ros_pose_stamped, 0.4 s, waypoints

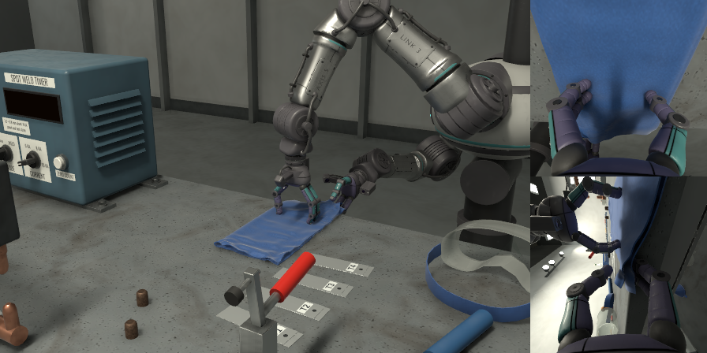R 232 242 876, 3 99 -15, 10 -15 -98, 12, tips 0 -12 96, 8 11 97, -8 11 96. L 273 316 872, 0 0 -100, 100 -2 0, 56, tips 0 34 95, 8 -33 97, -8 -33 97. Camera -191 1132 1272, 51 -79 -33, -84 -54 -2
right_pose: {position: {x: 0.2320, y: 0.2421, z: 0.8760}, orientation: {x: -0.757, y: -0.028, z: -0.045, w: 0.652}}
right_gripper: {position: 0.0118}
right_thumb: {thumb_x: 0.0000, thumb_y: -0.0119, thumb_z: 0.0961}
right_index: {index_x: 0.0076, index_y: 0.0111, index_z: 0.0968}
right_middle: {middle_x: -0.0076, middle_y: 0.0114, middle_z: 0.0965}
left_pose: {position: {x: 0.2731, y: 0.3159, z: 0.8716}, orientation: {x: 0.713, y: 0.702, z: 0.000, w: 0.000}}
left_gripper: {position: 0.0562}
left_thumb: {thumb_x: 0.0000, thumb_y: 0.0343, thumb_z: 0.0955}
left_index: {index_x: 0.0076, index_y: -0.0333, index_z: 0.0968}
left_middle: {middle_x: -0.0076, middle_y: -0.0333, middle_z: 0.0967}

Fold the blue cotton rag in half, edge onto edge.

right_pose: {position: {x: 0.2302, y: 0.2424, z: 0.8811}, orientation: {x: -0.756, y: -0.027, z: -0.046, w: 0.653}}
right_gripper: {position: 0.0256}
right_thumb: {thumb_x: 0.0000, thumb_y: -0.0186, thumb_z: 0.0960}
right_index: {index_x: 0.0076, index_y: 0.0181, index_z: 0.0967}
right_middle: {middle_x: -0.0076, middle_y: 0.0178, middle_z: 0.0965}
left_pose: {position: {x: 0.2731, y: 0.3160, z: 0.8695}, orientation: {x: 0.712, y: 0.702, z: 0.001, w: 0.002}}
left_gripper: {position: 0.0566}
left_thumb: {thumb_x: 0.0000, thumb_y: 0.0346, thumb_z: 0.0953}
left_index: {index_x: 0.0076, index_y: -0.0337, index_z: 0.0971}
left_middle: {middle_x: -0.0076, middle_y: -0.0333, middle_z: 0.0972}
